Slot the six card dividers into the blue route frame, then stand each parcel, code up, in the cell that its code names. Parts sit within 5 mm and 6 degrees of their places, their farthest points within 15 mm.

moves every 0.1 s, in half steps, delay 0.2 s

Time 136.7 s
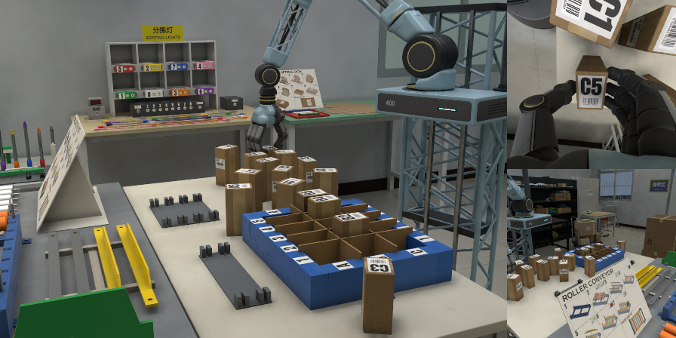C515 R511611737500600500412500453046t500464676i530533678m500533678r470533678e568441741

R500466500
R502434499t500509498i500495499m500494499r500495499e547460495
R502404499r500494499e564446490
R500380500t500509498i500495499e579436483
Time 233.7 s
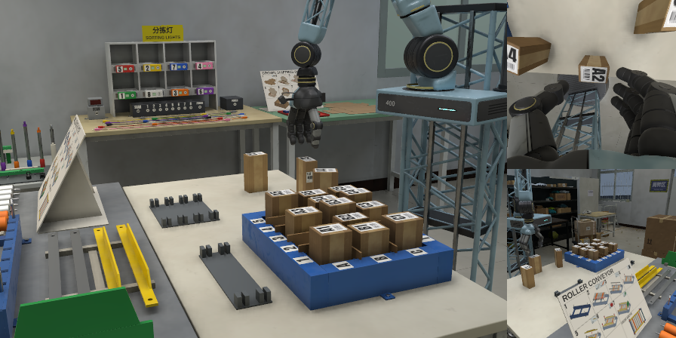C515 R543591684502600495467506594081t500447676i530551678m500551678r470551678e580415680

R500504500
hold
hold
R500510500
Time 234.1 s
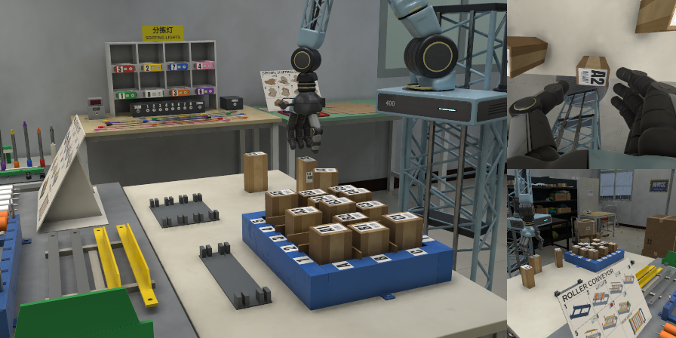C515 R543596685502600495467505594081t500447676i530551678m500551678r470551678e577417681

R500522500
R500536500
R498544501498500501500
R500546500
R499542503t500502500i500498500m500498500r500498500
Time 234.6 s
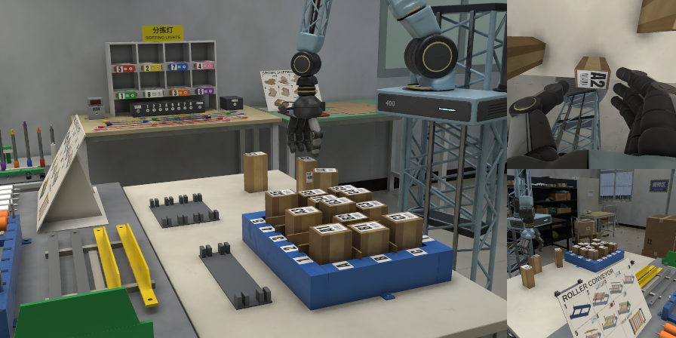C515 R543599685502600495467505594081t500447676i530551678m500551678r470551678e572420682

R500532500t500505500i500495500m500495500r500495500
R502520499
R500510500t500505500i500495500m500495500r500495500
Rt500505500i500495500m500495500r500495500
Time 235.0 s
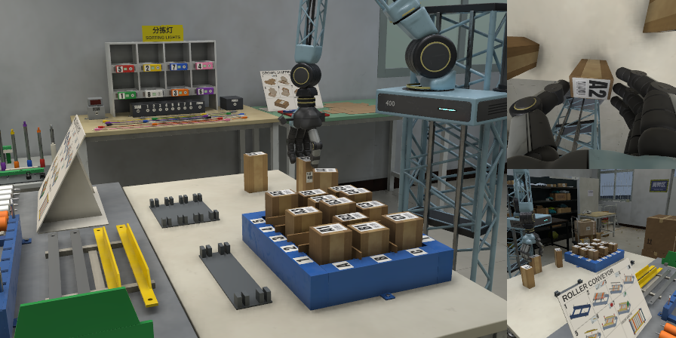C515 R543608685502600495467506594080t500447676i530550678m500550678r470551678e563426687

Rt500501500i500500501m500499500r500500501
Rt500504500i500499500m500498500r500499500
R500498500t500508500i500497500m500497500r500498500
R500486500t500510499i500495499m500495499r500496499
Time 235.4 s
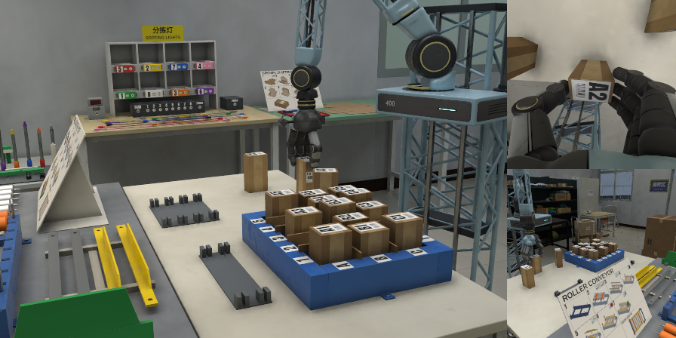C515 R543610685501600495467506594072t500451676i530545678m500546678r470545678e562427688

R500468500m500494499
R500436496500498500500t500510498i500493499m500491499r500496499
R499410489500496500500r500496500
R499392476500492500500
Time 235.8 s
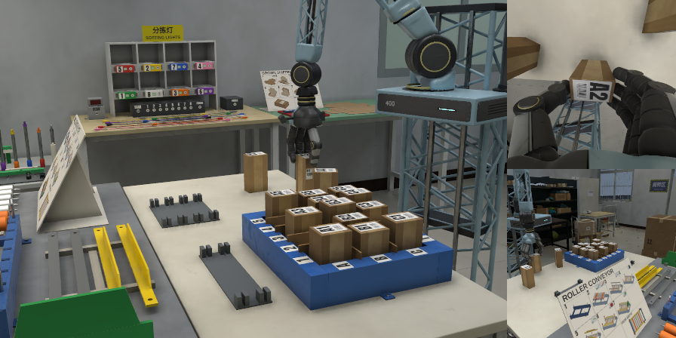C515 R543606685501600494467506594069t500454676i530545678m500547678r470542677e565425687

R498388465500490500500t500509499
R495392445499484498500
R491398424501478497500
R489410403501472497500
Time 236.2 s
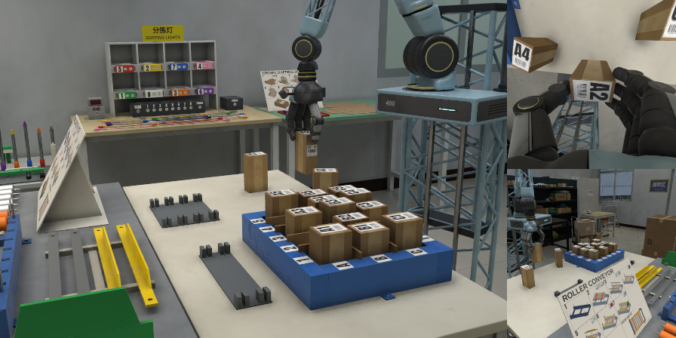C515 R542584680501600494461506592069t500455675i530545678m500546678r470539678e587411677

R488426387499466498500
R488446377498462496500
R485464371498462496500
R486478364496462497500
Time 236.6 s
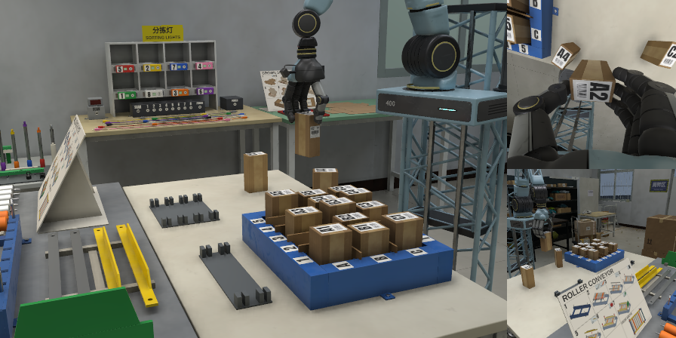C515 R540567659503600495443506582069t500454676i530545678m500546678r470539678e606405672

R488488363496460497500t500508499r500501500
R488494363497458499500e465516462
R485498362497460499500
R485498362496460497500
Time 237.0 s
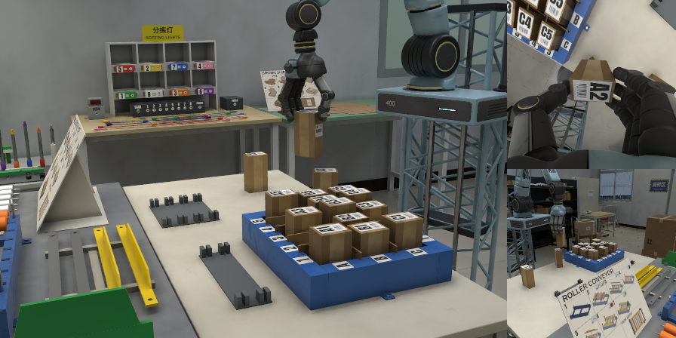C515 R538562631506600496422508562069t500454676i530545678m500546678r470539678e605406665

R488498363496460497500
R488496363496460497500
R488496363499460498500
R485496362499460498500
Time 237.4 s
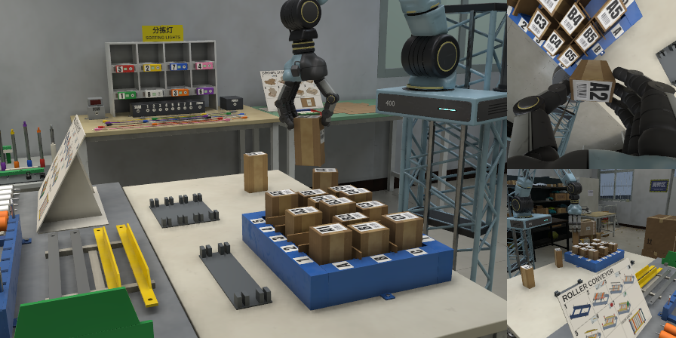C515 R536562607509600497409509541069t500454676i530545678m500546678r470539678e596410654

R487498361497460499500
R486498364497460499500
R487498366499460498500
R488500368499462498500
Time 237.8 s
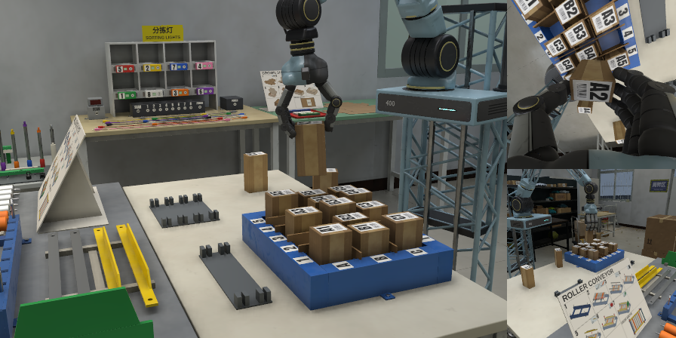C515 R533561578511599500401511513069t500454676i530545678m500546678r470539678e588418641

R488504372499464498500
R490504386497468499500
R492504403497472499500
R494506425500478500500
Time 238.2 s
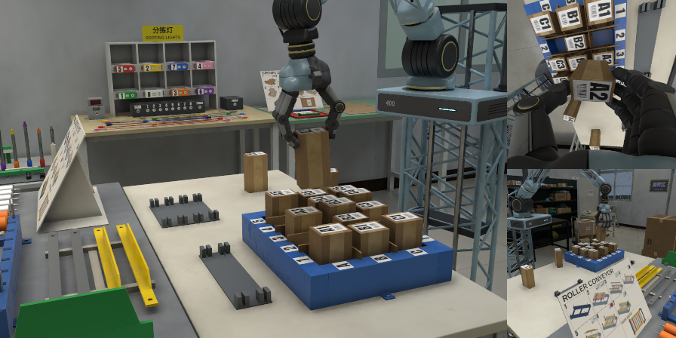C515 R531561548512599504402513482069t500454676i530545678m500546678r470539678e580429626

R496508444500484500500
R496518466498490501500
R497524486
R498526496
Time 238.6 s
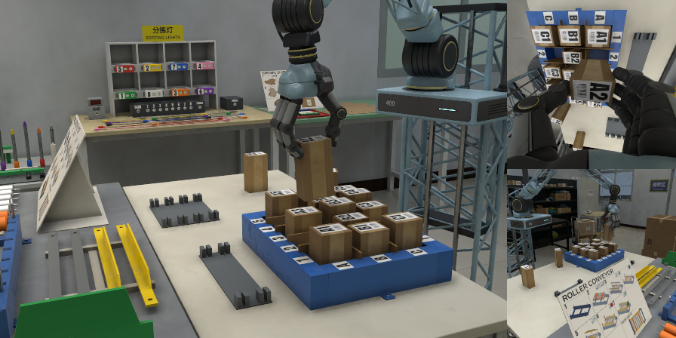C515 R529563533512599506406513468069t500454676i530545678m500546678r470539678e576439616

R500522500500500500500
R500514500
R500506500
hold
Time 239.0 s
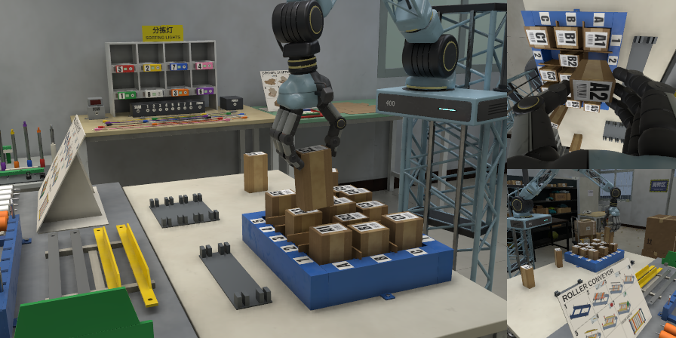C515 R529568532512599506407513467069t500454676i530545678m500546678r470539678e574442613

hold
R502512499498500501500
R502530499496502500500
R502558499e481522494
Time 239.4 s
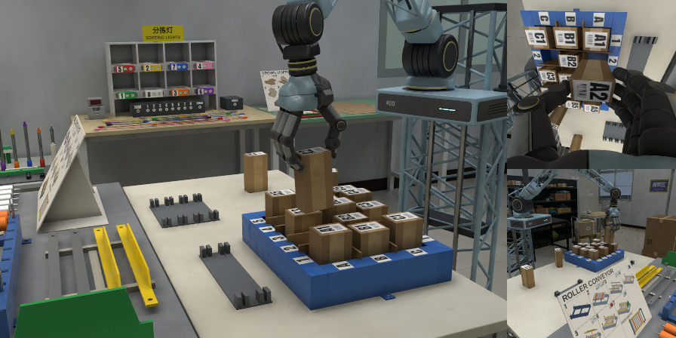C515 R529569532512599506407513467069t500454676i530545678m500546678r470539678e574443613

R500578500e475534486
R500594500498500501500
R500596500
R501592502
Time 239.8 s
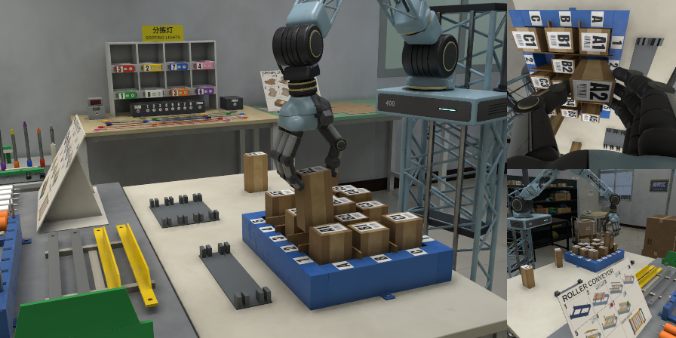C515 R529582531512599504406513468069t500454676i530545678m500546678r470539678e571447611

R501582502
R500564500
R500544500
R500528500
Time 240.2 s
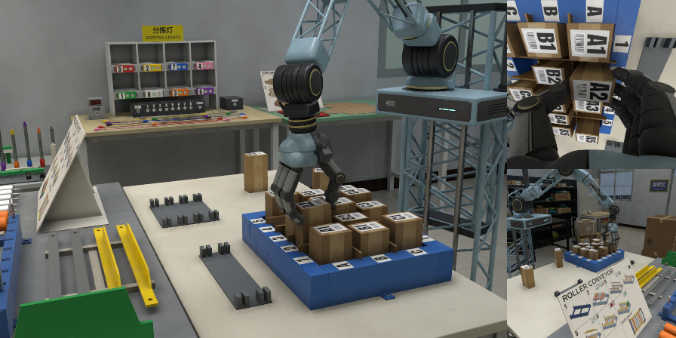C515 R529599531512599504406512468069t500454676i530545678m500546678r470539678e566457606

R501520502
R500510500
hold
hold
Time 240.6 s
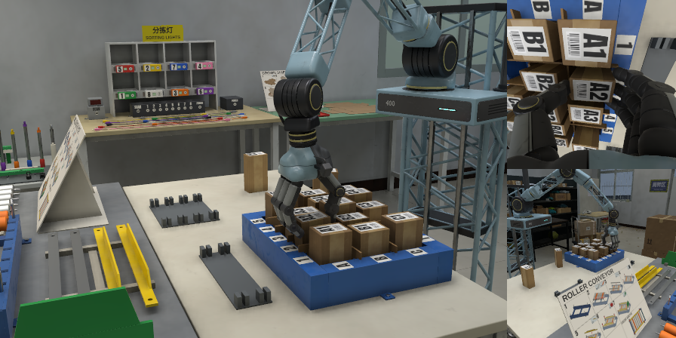C515 R529607531512599503406512468069t500454676i530545678m500546678r470539678e565461604

hold
R501500502t500505500i500497500m500495500
R501502502t500501500i500499500m500499500
R500502500t500499500i500501500m500501500
Rr500501500
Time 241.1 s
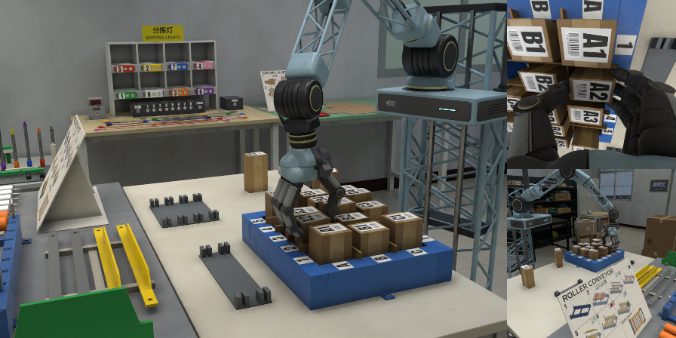C515 R529607531512599503406512468069t500454676i530545678m500547678r470539678e565461604

Rt500499500i500501500m500501500r500502500
Rt500499500i500501500m500501500r500503500
R500496500t500498500i500503500m500503500r500503500
R500484500t500498500m500502500
R501468502i500502500
